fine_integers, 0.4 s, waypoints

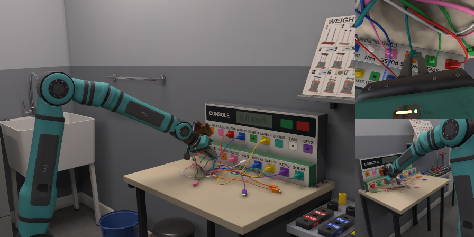R 857 76 53, 75 8 -65, -40 85 -35, 15. Camera 67 -1405 531, 38 91 -18, 92 -39 -4
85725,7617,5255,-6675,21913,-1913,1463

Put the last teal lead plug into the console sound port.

82861,4311,8340,-6096,22220,-1594,0
